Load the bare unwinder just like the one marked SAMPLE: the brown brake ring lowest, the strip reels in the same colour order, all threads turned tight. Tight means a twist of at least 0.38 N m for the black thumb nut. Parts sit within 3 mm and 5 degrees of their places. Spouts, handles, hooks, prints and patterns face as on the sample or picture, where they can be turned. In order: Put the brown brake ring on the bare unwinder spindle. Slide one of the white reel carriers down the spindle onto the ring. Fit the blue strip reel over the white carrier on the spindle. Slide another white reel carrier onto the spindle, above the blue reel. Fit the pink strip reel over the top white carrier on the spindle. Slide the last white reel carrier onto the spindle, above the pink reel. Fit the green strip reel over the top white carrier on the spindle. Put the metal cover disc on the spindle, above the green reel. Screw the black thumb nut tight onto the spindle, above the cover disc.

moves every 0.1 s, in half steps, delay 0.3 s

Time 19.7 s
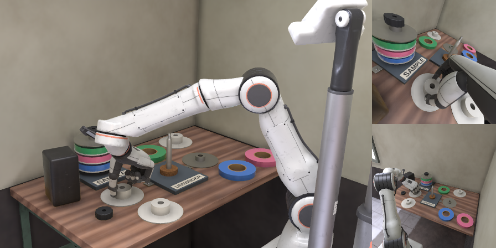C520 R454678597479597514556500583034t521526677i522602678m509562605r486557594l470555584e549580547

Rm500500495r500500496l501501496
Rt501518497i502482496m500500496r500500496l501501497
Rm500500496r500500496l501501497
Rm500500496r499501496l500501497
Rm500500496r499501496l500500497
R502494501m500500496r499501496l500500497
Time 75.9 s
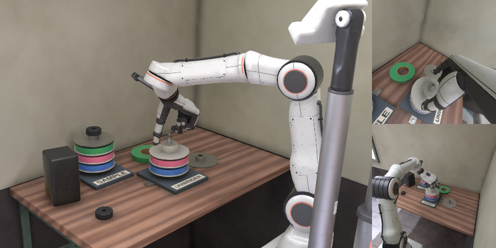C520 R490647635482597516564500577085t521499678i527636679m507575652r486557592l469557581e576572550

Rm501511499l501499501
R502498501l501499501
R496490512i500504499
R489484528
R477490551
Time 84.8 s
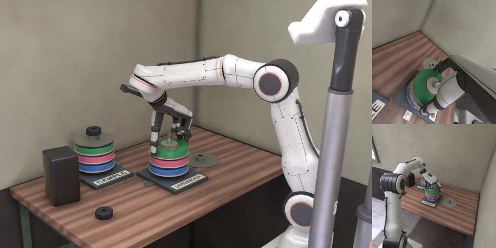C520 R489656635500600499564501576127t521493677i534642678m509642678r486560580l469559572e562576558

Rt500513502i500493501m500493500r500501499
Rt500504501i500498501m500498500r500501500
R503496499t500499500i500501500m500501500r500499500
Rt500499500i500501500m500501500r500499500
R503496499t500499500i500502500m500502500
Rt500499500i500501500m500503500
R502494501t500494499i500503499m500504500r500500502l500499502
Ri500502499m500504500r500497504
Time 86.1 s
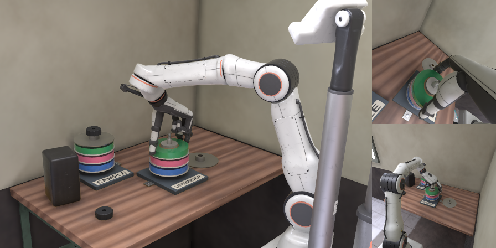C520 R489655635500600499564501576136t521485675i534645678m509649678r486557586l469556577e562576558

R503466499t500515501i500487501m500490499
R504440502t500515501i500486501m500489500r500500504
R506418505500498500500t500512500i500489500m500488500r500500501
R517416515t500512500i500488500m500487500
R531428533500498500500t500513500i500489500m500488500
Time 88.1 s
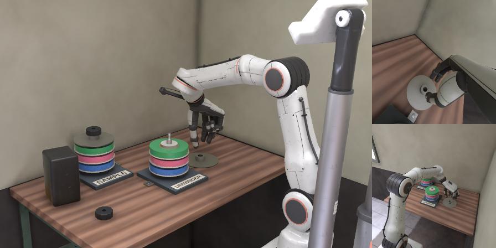C520 R519668671500600499557501582048t521532676i534601678m509601678r486557593l470556584e570576565

hold
hold
hold
R501516498t500502500i500497500m500498500
R499534497t500505500i500495500m500496500
R499540497i500495500m500496500
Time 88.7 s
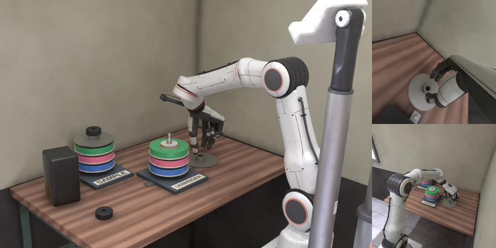C520 R519672671499600500556500583051t521530677i534603678m509603678r486557594l469556584e569576566

R499534497t500505500i500495500m500495500
R501520498t500501500i500499500m500499500
Rt500506499i500496499m500497499r500500498l501500498
Rt501513497i499493498m500494498r500500496l501501496
Rt502517496i499491498m500492498r500500496
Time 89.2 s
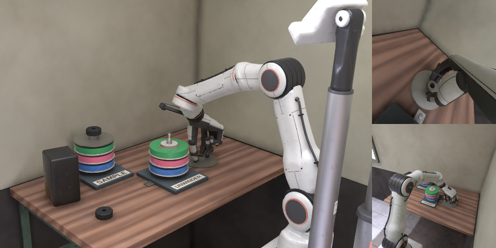C520 R518680671500600500556500583041t521535677i534597678m509598678r486557594l469556584e567577568

Rt501513497r500500496l501501496
Ri499493499m500495499r500500496l501501497
Rt501512497m500494498r500500496l501501497
Rt501513497i499492498r500501496l500501497
Rr500501496l500500497
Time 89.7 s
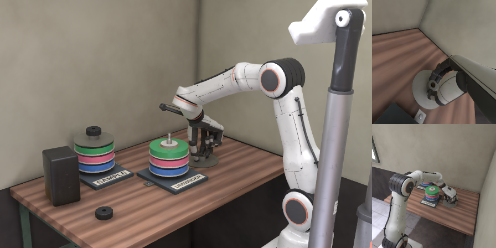C520 R518681671499600500556500583029t522542675i533593677m509593677r486557589l470557580e567577568

Rt501514497m500494498r500501496l500501497
hold
Rr499501497l500501497
hold
Rr499502498
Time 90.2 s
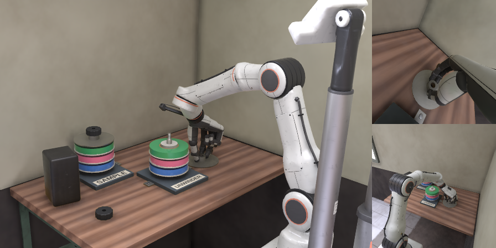C520 R518681671499600500556500583029t521542676i533592677m509593677r486558583l470558575e567577568

hold
hold
R501476498t502514496r500502499
R501446498500502500500
R501416498
R500398496500504500500
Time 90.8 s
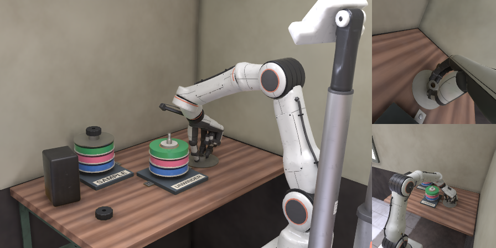C520 R518680670500600500556501583029t521542676i533592677m509593677r485560580l469559572e567577568

R497388492
R491390487498504499500
R481394475498504499500
R471402463500504500500
R459418447
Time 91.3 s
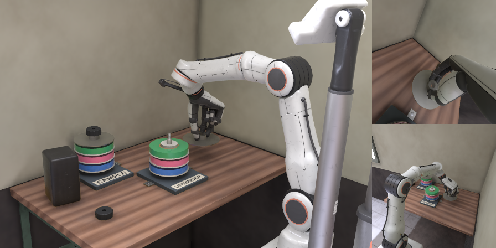C520 R518655669499600500559500581029t521542676i533592677m509593677r486561580l469559572e571575564

R448438434498502499500
R436464422498504499500
R432488415498504499500
R432502415498504499500
R437510420
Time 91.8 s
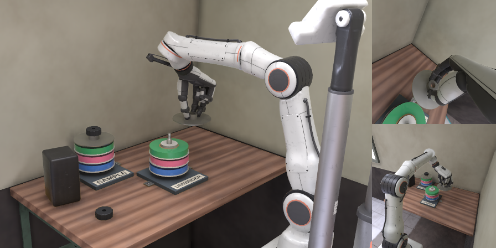C520 R507633656499600501562500579029t521542676i533592677m509593677r486561580l469559572e570574560

R450520438497502501500t503513496m499493498
R468524460497502501500
R486516480
hold
hold
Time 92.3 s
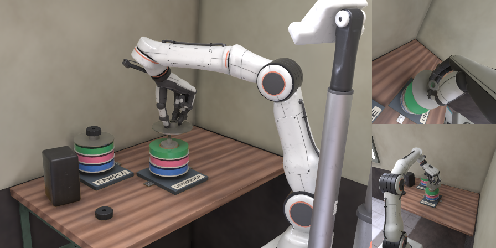C520 R491636636500600501564499577029t521542675i533592677m509593677r486561580l469559572e564575557

R503498499
hold
hold
R502502501
R502506501
R502512501
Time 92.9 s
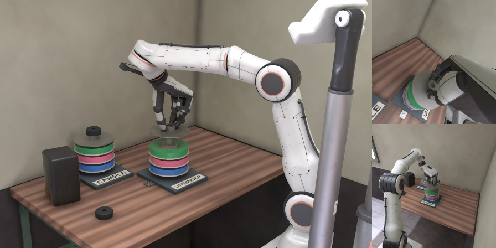C520 R489637635500600500564500577029t522542675i533592677m508592677r486561580l469559572e563575557

R503516499
R503520499
R503522499
R503524499
R503528499
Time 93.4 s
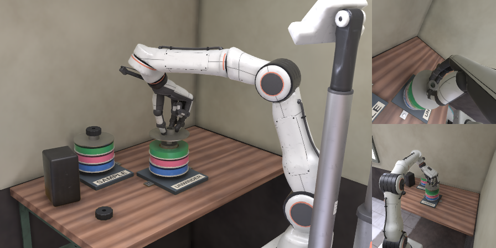C520 R489641635500600500564500577029t522542675i533592677m508592677r486561580l469559572e563576557

R502522501t501514497
R503518499
hold
R503500499
hold
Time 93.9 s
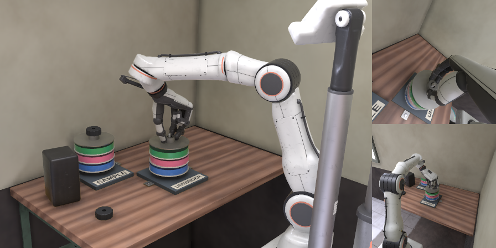C520 R489648635500600500564500577029t522542676i533592677m508592677r486561580l469559572e563576557

hold
Rt501507498i500496499m500497499
R503496499t501500500i500499500m500499500
R503494499t500499500i500501500m500501500
R502488501t500499500i500502500m500502500
R501470498t500499500i500503500m500503500
R497452496t500498500i500503500m500503500
R488436488500502500500t500490500i500509500m500509500r500497504l501498504
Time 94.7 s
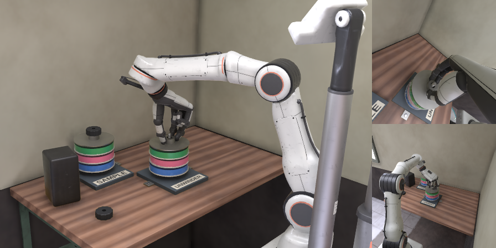C520 R489649635500600500564500577031t522541676i534593678m508593677r486561580l469559572e563576557

R474436476t500486500i500512500m500512500r500495505l500498505
R455454460500502500500r500499507l501498508
R441482448m501505501r500499504l501499506
R431508441500502500500t500497501r500500503l500500504
R429524436i500501500r500500503l500500502
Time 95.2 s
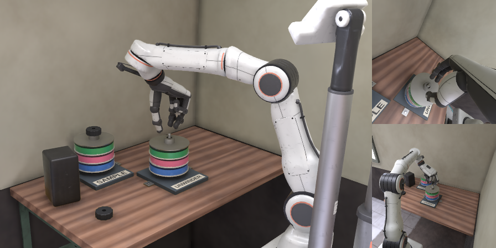C520 R486635632500600500565500576049t522532676i534602678m508603677r486558583l469557575e561576557

R431534432r500500503l500500502
R434538430497502501500r500500503l501500502
R441538426r500500503l501500502
R449538423499502502500r500500503l501499502
R455536420r500500503
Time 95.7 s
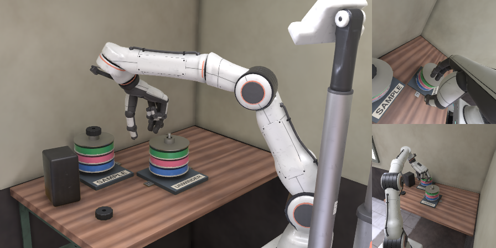C520 R470636618500600501566499575062t522525677i534608678m509608678r486558589l469557582e548582556

R459536415
R467536413497502501500
R471538410
R475542414499502502500
R478548418
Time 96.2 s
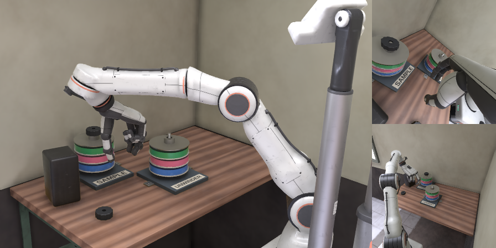C520 R453648594500600501568499574062t522525677i534608678m509608678r486557594l470555585e537588551

R482558429
R484566441497502501500
R491560464
R496546485
R502524496
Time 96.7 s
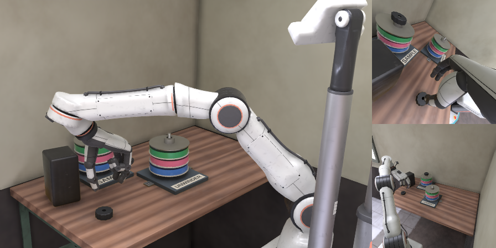C520 R446662571500600501569499572062t522525677i534608678m509608678r486557594l470555585e530593543

R503506499
hold
hold
hold
R504514502t500506500i500496501m500494500
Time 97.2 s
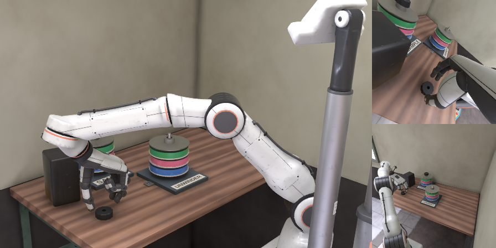C520 R444673566500600500570500572062t522525677i534608678m509608678r486557594l470555585e527595541

R504532502
R502538501t500506500i500495500
R503532499t500502499i500498499
R504518500t500508499i500495499m500496499r500500498l500500498
Rt500502499i500498500m500498499r500500499l500500499
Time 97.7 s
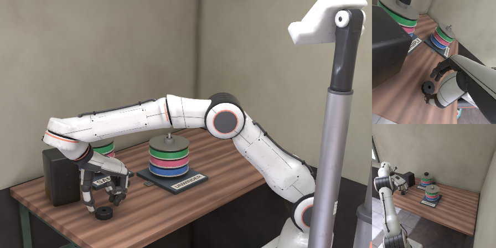C520 R444676566500600500570500572054t522529677i534605678m509603678r486557594l470555585e527596541

Rt500508499i499496500m500496499r500500497l500500498
Rt500508498i499496499m500495498r500500496l501501496
Rt500506499i500498499m500496499r500500496
Rt500504500i500498500r500500496l501501496
Rt500508499i500496500m500495499r500501496l501501497
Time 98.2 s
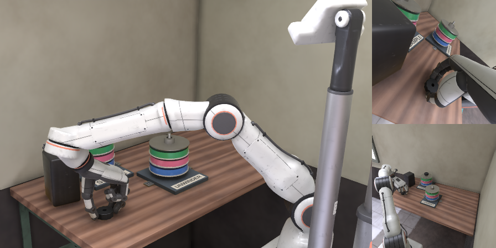C520 R444681566500600500570500572046t522533676i534601678m509600678r486557592l469555583e527596541

Rt501514497i499493499m499492498r500501496l500501497
Rt501516497r500501496l500501497
Rt501517497i499492499m499491498r499501496l500501497
Rr499501496l500501497
Rt501516496l500501497
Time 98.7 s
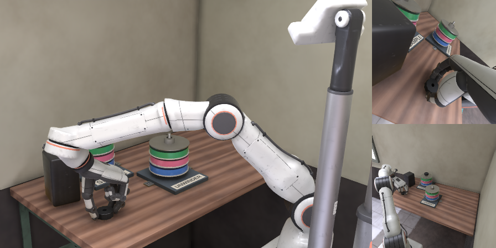C520 R444681566500600500570500572044t522534676i534599678m509599677r486558586l470557577e527596541

Rr500502498l500501498
R504486502
R504466506
R508444520m500491497r499501499
R514428540500498500500
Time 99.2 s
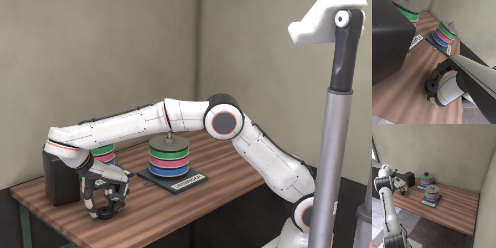C520 R444681566500600500570500572043t522535676i533599678m508599678r486559581l469559573e527596541

R519426556
R524430570500498500500
R527438580
R528446583503498499500
R532450585
